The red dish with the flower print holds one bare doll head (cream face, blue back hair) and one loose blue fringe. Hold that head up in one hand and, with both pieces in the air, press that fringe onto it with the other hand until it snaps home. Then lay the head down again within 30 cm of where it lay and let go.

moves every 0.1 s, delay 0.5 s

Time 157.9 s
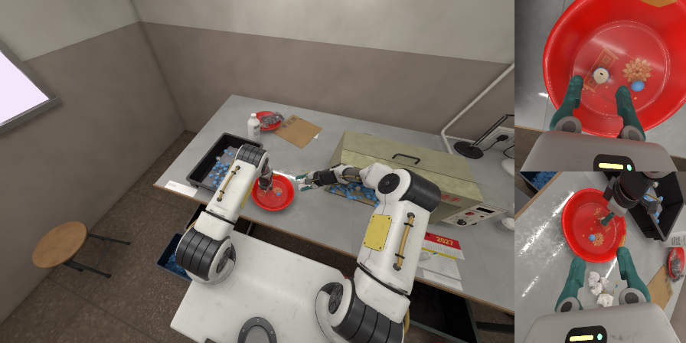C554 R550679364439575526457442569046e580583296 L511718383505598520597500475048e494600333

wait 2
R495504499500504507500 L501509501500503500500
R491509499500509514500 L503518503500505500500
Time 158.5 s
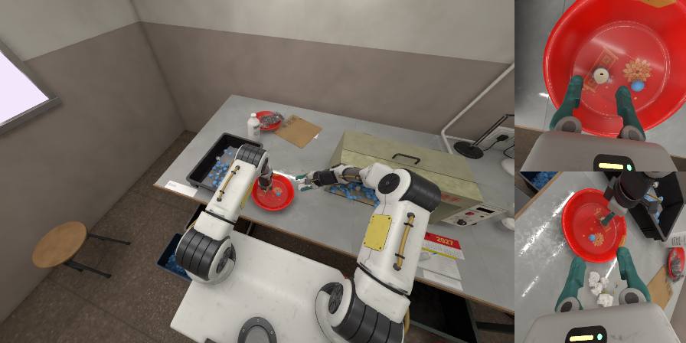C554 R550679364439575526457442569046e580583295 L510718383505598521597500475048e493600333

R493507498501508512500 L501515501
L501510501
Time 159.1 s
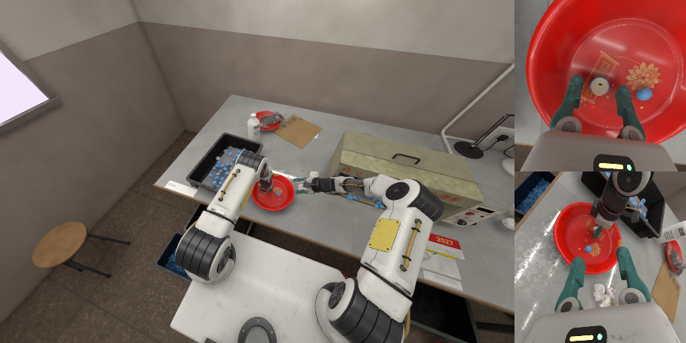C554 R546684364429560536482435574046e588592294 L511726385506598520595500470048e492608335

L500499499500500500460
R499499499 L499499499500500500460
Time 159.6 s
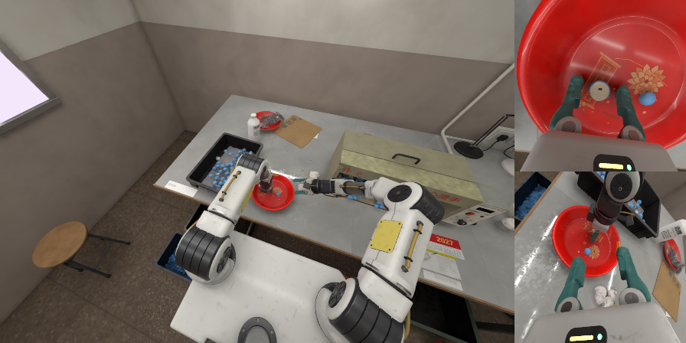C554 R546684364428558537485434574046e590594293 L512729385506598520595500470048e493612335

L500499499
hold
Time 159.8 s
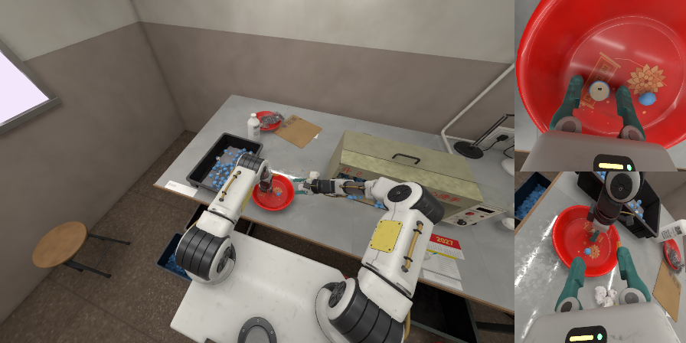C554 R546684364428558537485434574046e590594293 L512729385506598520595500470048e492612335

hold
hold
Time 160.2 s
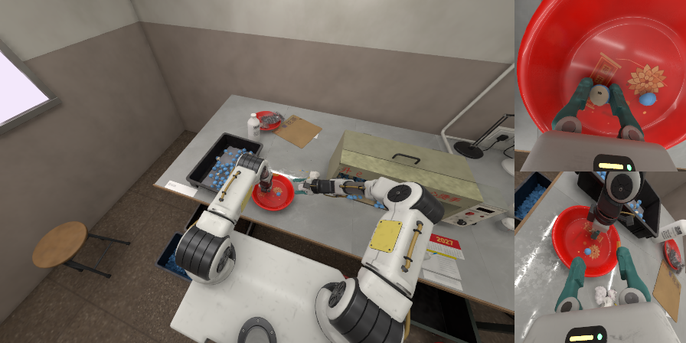C554 R545684364428558537485434574046e590594293 L512729385506598519595500470022e492612335

hold
Re492497505
R499500499e488495507
R496503499500503505500e498506503 L500493500503503496500
R492508499501508511500 L501485500506508490500
R490511499501511516500 L502478499508510487500
R489512499501513518500 L504476497509511485500
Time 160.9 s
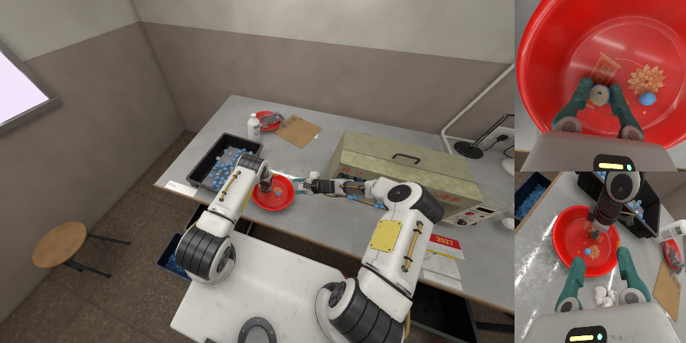C554 R545684364428558537485434574046e590594293 L512729385506598519595500470022e492612335

R489512499501513518500 L506477495509511485500
R489512498501513518500 L508477494509512485500
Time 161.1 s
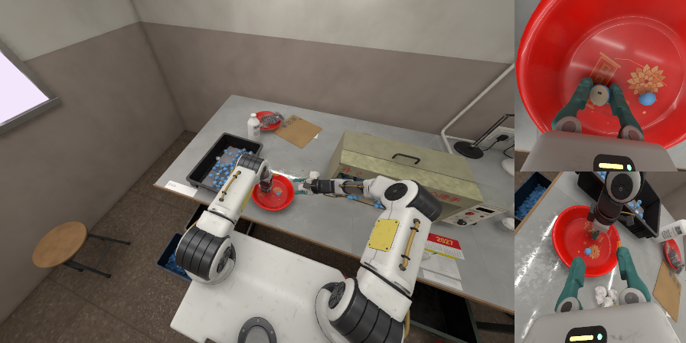C554 R545684364428558537485434574046e588593295 L512729385506598519595500470022e492612335

R490512498501512518500 L509479492509512485500
R490512498501512519500 L511480490509512484500
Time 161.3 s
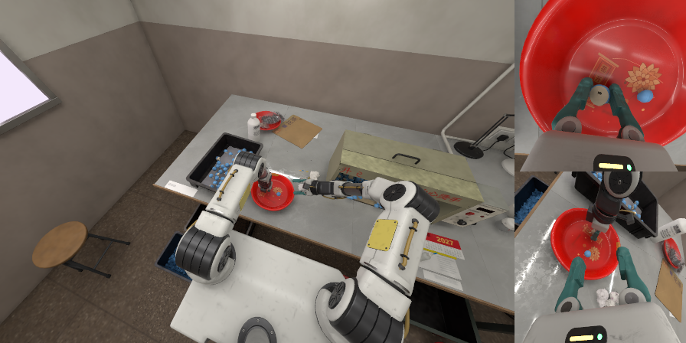C554 R544686364426553541492433574046e590596294 L512726385512597523594496465022e489609336

R490512499501512519500 L513482487509511484500
R490512499501513518500 L514484486509511484500
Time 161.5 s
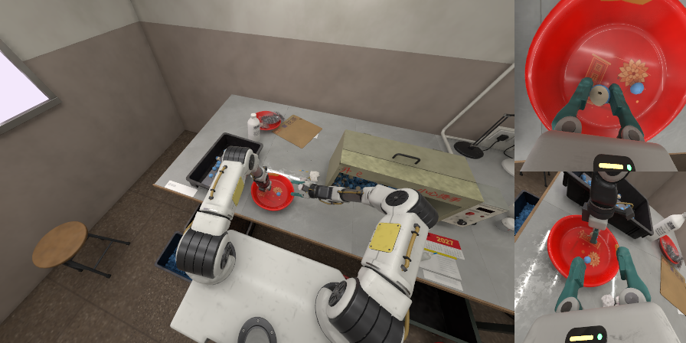C554 R542688364423544547507433574046e594603293 L513722385523594527590490458022e480604338

R490513498501513518500 L514485485509511485500
R491513498501513518500 L514485484509512484500
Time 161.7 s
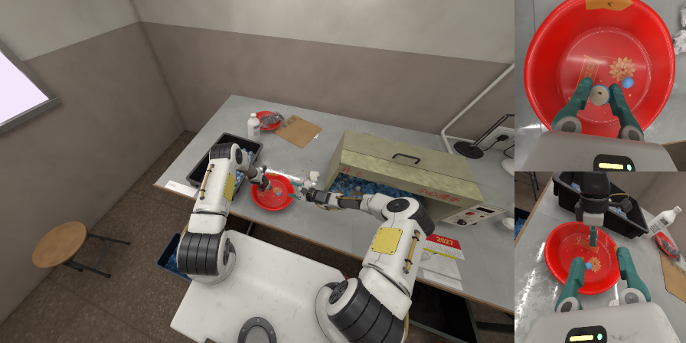C554 R540690364423537552518434573046e597611290 L514718384531590530587485453022e471602340

R491513498501512518500 L514486484509512484500
R491512498501512517500e486542484 L514486484509511484500
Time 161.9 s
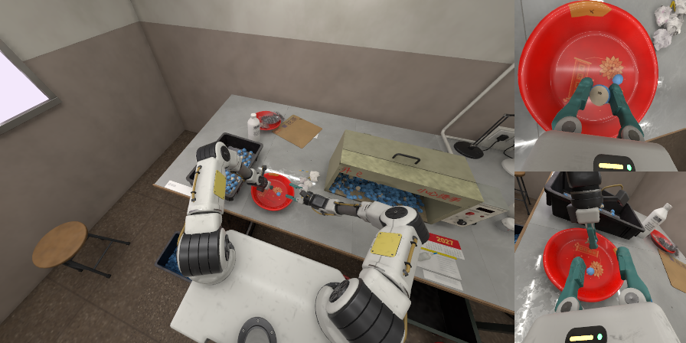C554 R538693364424524560535437570046e598619288 L516714382545583532579479443022e460604340

R493509498500509513500e488533485 L514486484509511485500
L514485484509511485500
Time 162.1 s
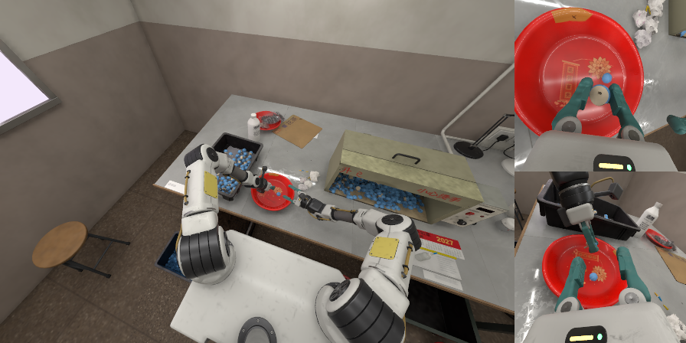C554 R536696364427515567548442566046e599627286 L519711379555576533573475436022e451607338

L510488488507508489500
L505494494504504494500
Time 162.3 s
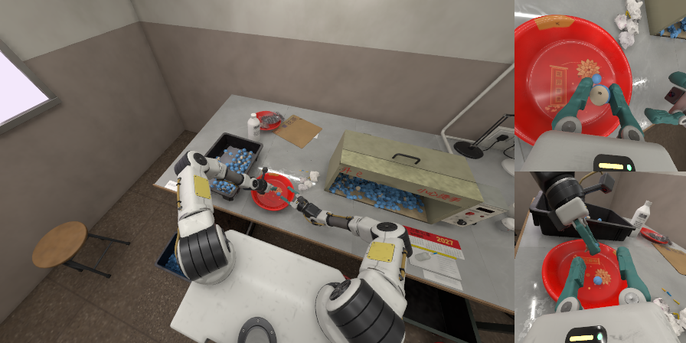C554 R534699364432505573561449561046e597636283 L522708376565568533565472429022e441614336

R500500499
L501500499
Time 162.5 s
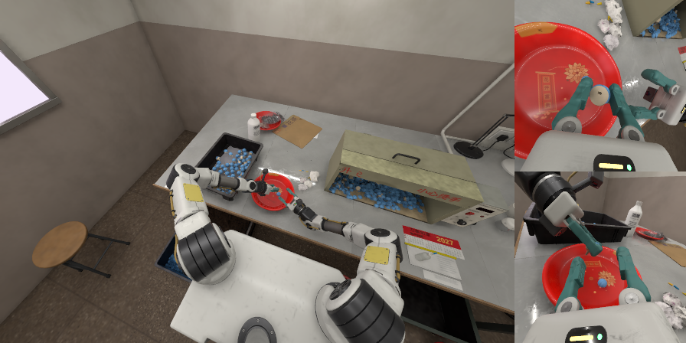C554 R533701364436499577569454557046e595644281 L524706374572561532558470424022e432624330

hold
R499498500499500500500 L500499499
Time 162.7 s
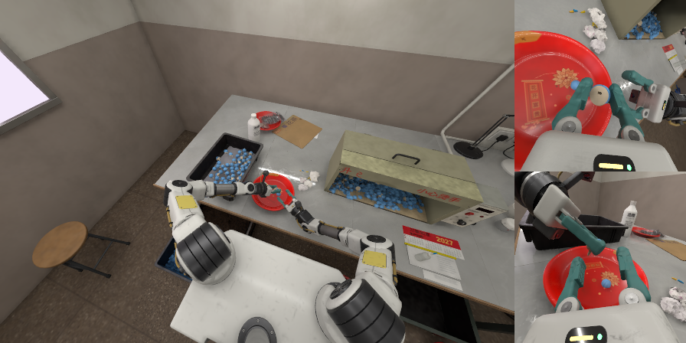C554 R532703363441494581576460552046e594648278 L527703371582550529547470417022e427638321

R497497501493498500500e505495500
R495496502487495500500e509489500
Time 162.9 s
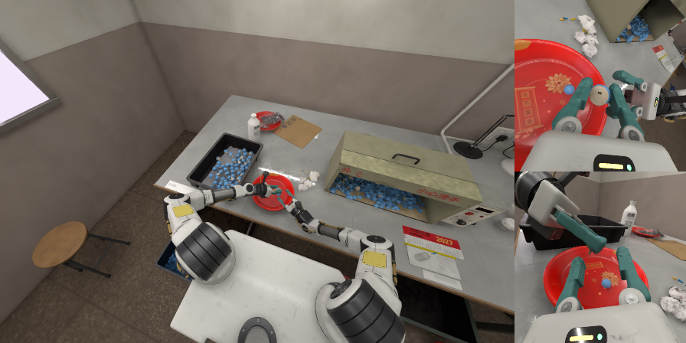C554 R532703364441494581576460552046e594648279 L528701370585545527543471415022e426645315

R494496502483494500500
R493496503483494499500
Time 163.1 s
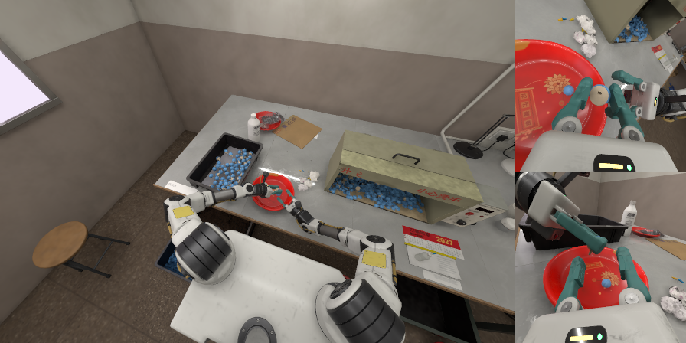C554 R532703363441494581575460552046e593648278 L529702369585544527543470414022e426646315

R491497506486495499500
R489498508490496500500
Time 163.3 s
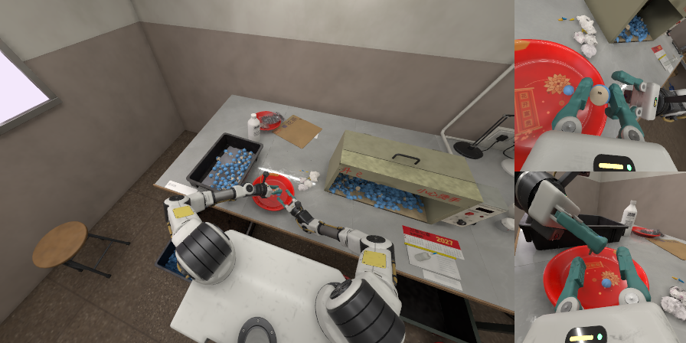C554 R532703363441494581575460552046e594648278 L529702369585544527543470414022e426645315

R490499509495498500500
R491500507
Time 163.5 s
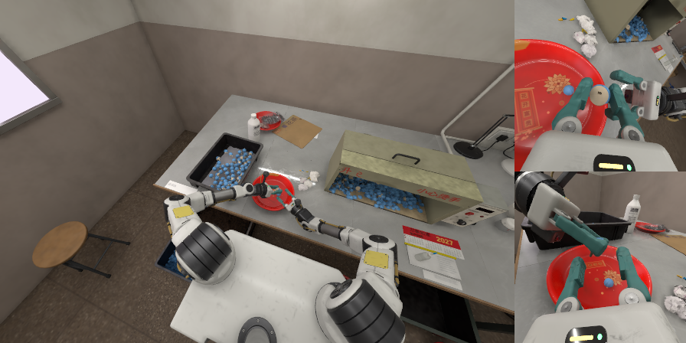C554 R531702364439501579574465558046e595646278 L529701370585544527543470415022e426645315

R495500504
hold
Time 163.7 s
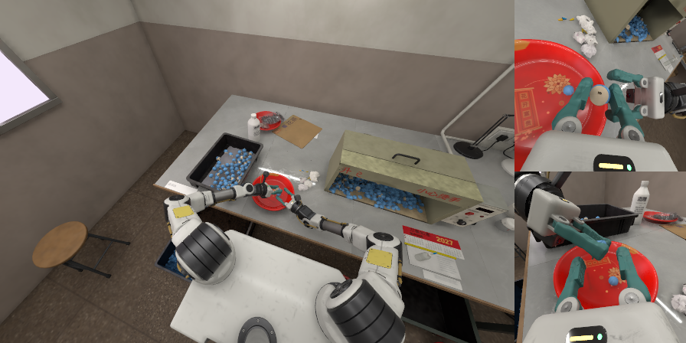C554 R529702365436510576572472564046e597642280 L529701370585544527543470415022e426645315

hold
R500499499500500500460
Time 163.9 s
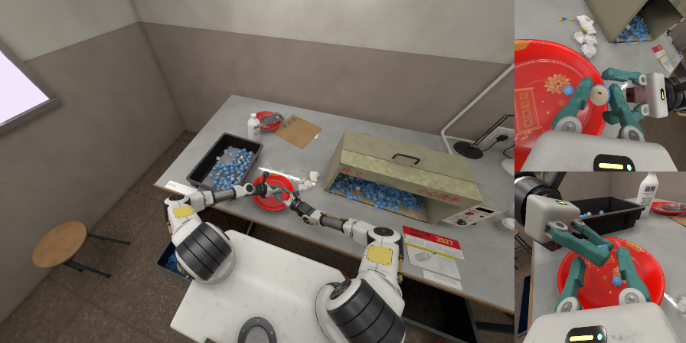C554 R527702367434516573570477568046e596639283 L529701369585544527543470415022e426645315

R500499499500500500460
R500499499500500500460
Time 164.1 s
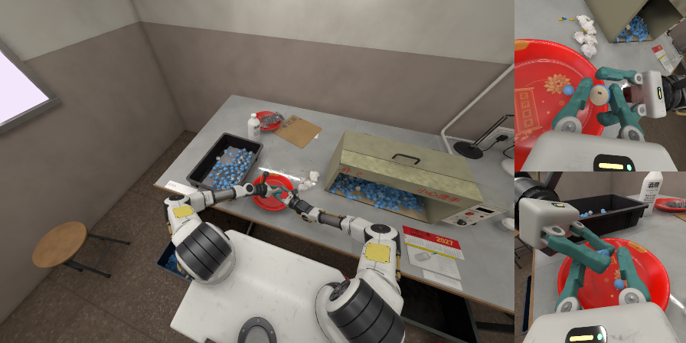C554 R525702368433517572569478569046e594639285 L529701369585544527543470415022e426645315

hold
R500499499500500500468
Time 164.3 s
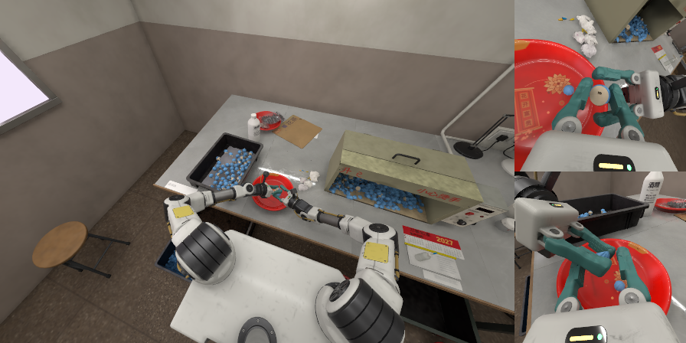C554 R525702369433517572569478569046e594639285 L529701369585544527543470415022e426645315

hold
hold
hold
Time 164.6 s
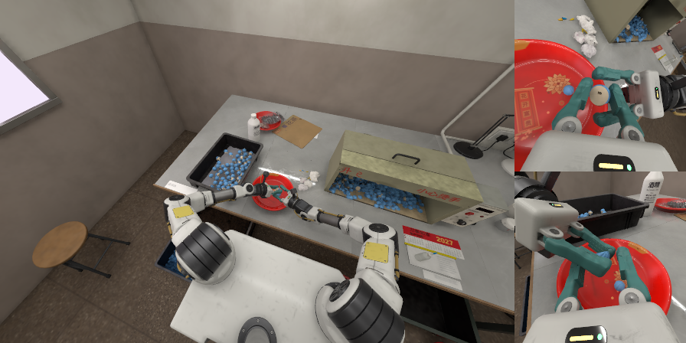C554 R525702369433517572569478569046e594639285 L529701369585544527543470415022e426645315

hold
hold
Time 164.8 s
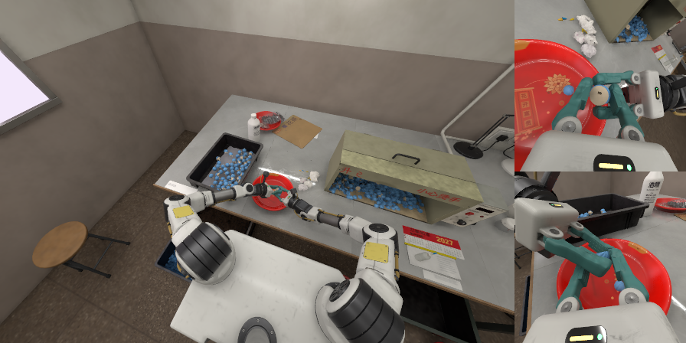C554 R525702369433517572569478569027e594639285 L529701369585544527543470414022e426645315

L500499499500500500520
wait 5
L497496498500499500494
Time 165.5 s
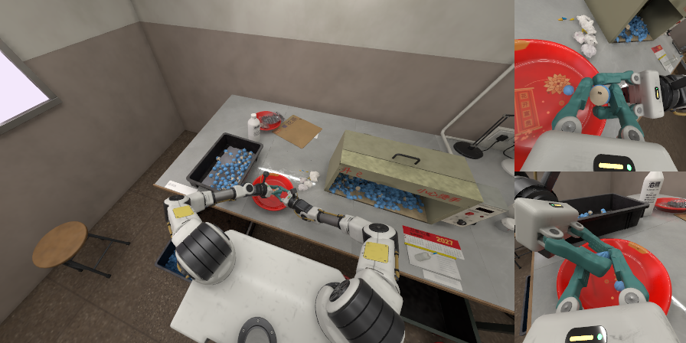C554 R525702369433517572569478569027e594639285 L529701369585544527543470414022e426645315

L487486497500499501500
R504498497501500500500 L481482496498497503500
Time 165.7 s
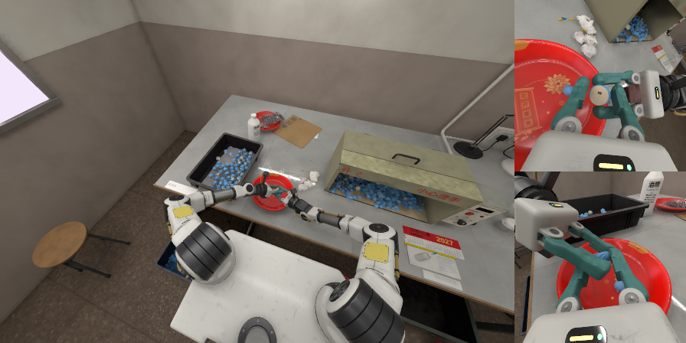C554 R525702369433517572569478569027e594639285 L529701369585544527543470414040e426645315

R515497491505499500500 L488493498495494506500
R528496486508498500500 L500506501492490509500
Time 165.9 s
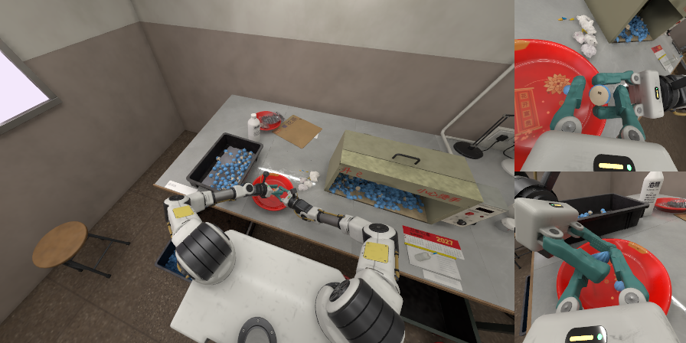C554 R525702369433517572569478569027e594639285 L529701369585544527543470415042e426645315

R537495484511498500500 L506512504491488511500
R539494483511497500500 L506512507491487512500
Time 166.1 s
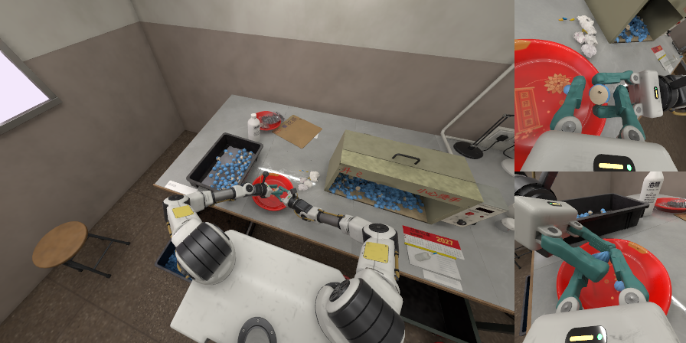C554 R525702369433517572569478569027e594639285 L528701369585544527543470415042e425645315

R538494483512497500500e513500483 L505512506491487513500
R534494483511497500500e512506479 L504512505491487513500
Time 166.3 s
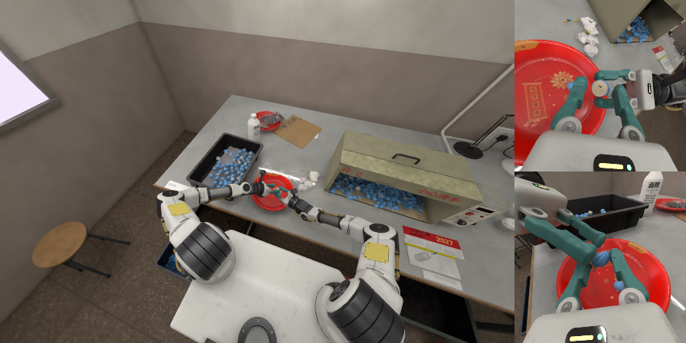C554 R525702369433517572569478569027e594639285 L524698369584546529545470416037e422639316

R529496485509498500500e509509479 L504513505491487513500
R523496488507498500500e506507484 L504513505491487513500
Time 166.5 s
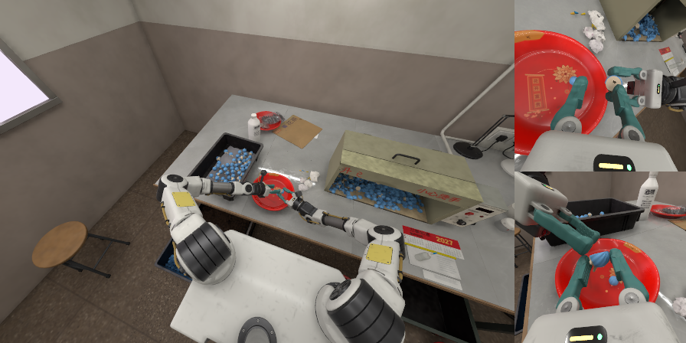C554 R531701366432514572568474569027e597638283 L524699369580552531551468420036e426627324

R512498494 L504514504491487513500
R504499498 L504514503491487513500
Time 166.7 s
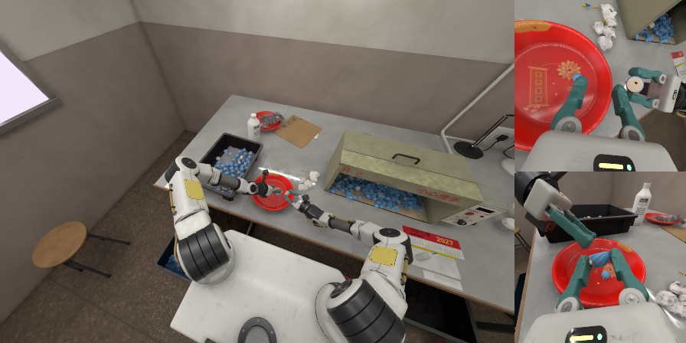C554 R539700362431507572567468567027e599637280 L525702370570562534563468429036e436614333

L504514503491487513500
L504514502490487513500
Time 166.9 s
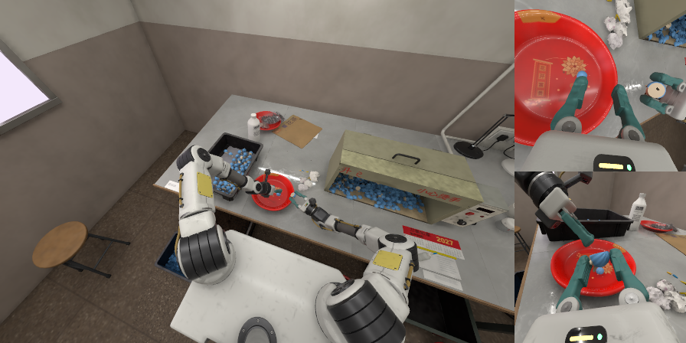C554 R546699359430502571566463566027e602638276 L526705372562570536571470437036e447606338

L504513502490487512500
L504513502490487512500
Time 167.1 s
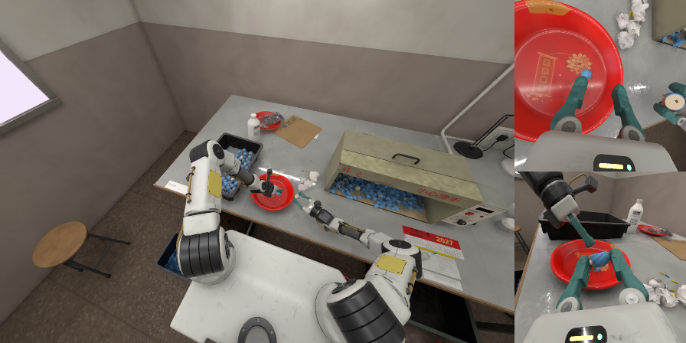C554 R550699357429499570565460565027e603639273 L527708373552577537579472445036e459602339

L504513502490487513500
L505513502490487513500
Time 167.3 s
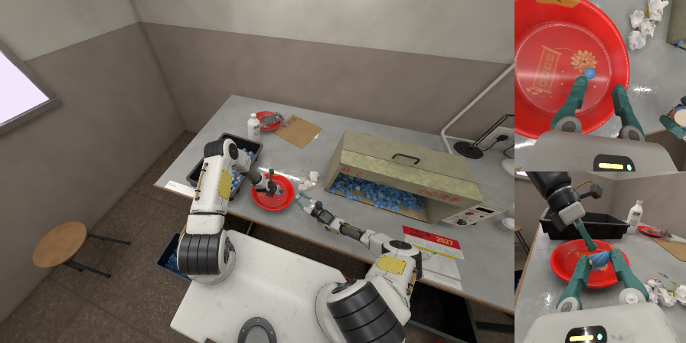C554 R551699357429499570565460565027e603640272 L528710374542583536586476454036e470598339

R500499499 L505513502491487513500
L504512501492488511500
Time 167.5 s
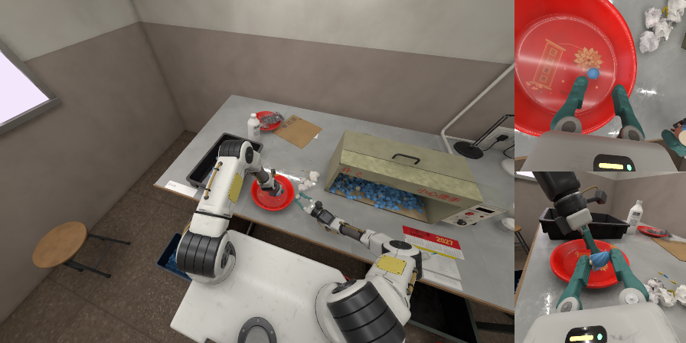C554 R551699357429499570565460565027e603640272 L529713375532588534591481463036e482597337

L501507499495493507500
hold
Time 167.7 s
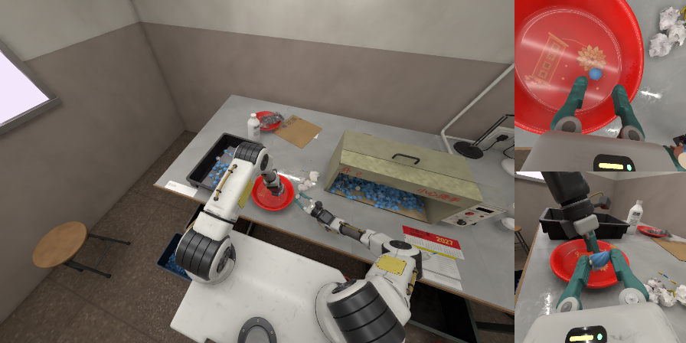C554 R551699357429499570565460565027e603640272 L529716376523592531595486473036e493597333

hold
hold
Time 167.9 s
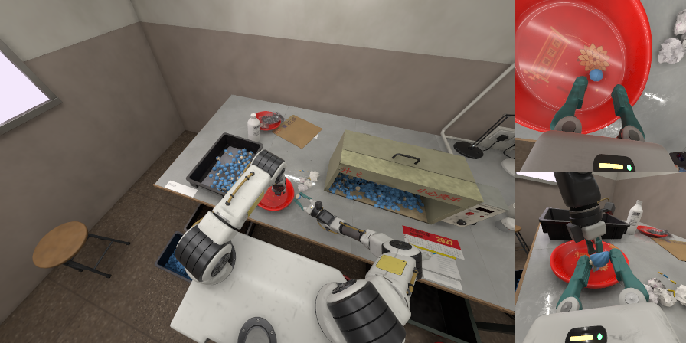C554 R551699357429499570565460565027e603640272 L531718377512596526598492482036e505600327

hold
R499499499
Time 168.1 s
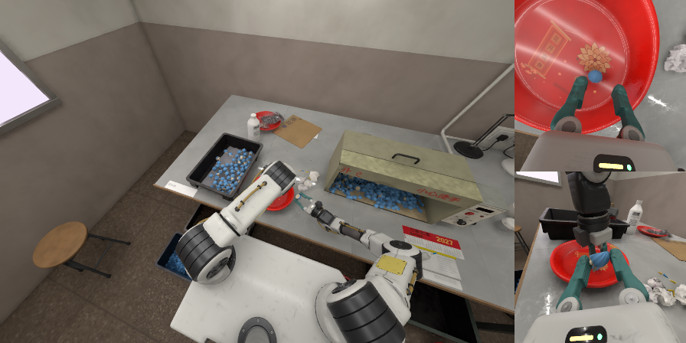C554 R551699357429499570565460565027e603640272 L532720377504597522599498490036e513606321

hold
R498498500 L498500499
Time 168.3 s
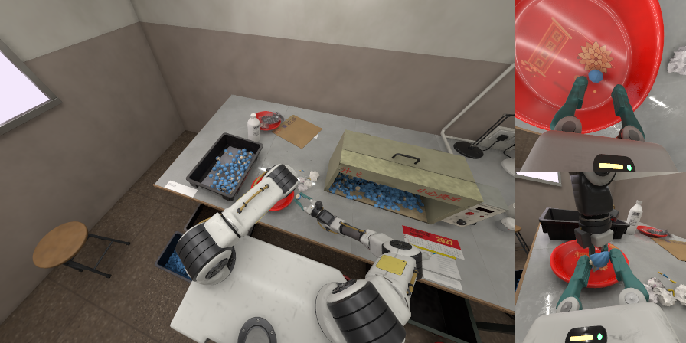C554 R551699357429499570565460565027e603640272 L532721377502598521600499491036e514608320

hold
hold
R499499499
